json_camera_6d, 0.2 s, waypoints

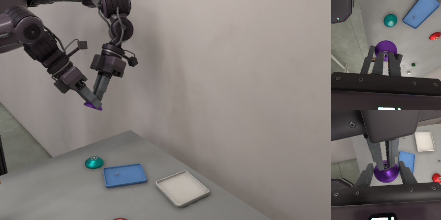R -212 -22 823, 55 70 45, 52 13 -84, 54. L -202 -42 825, -33 94 -4, 69 21 -70, 10. Camera 514, 6 -91 -41
{"right": {"position": [-0.212, -0.022, 0.823], "rotation": [0.654, -0.698, 0.292, 0.518, 0.133, -0.845], "gripper": 0.054}, "left": {"position": [-0.202, -0.042, 0.825], "rotation": [0.647, 0.260, 0.717, 0.687, 0.210, -0.696], "gripper": 0.010}}

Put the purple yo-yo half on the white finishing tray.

{"right": {"position": [-0.212, -0.022, 0.823], "rotation": [0.654, -0.698, 0.291, 0.518, 0.133, -0.845], "gripper": 0.045}, "left": {"position": [-0.203, -0.041, 0.824], "rotation": [0.258, 0.136, 0.957, 0.906, 0.309, -0.288], "gripper": 0.010}}
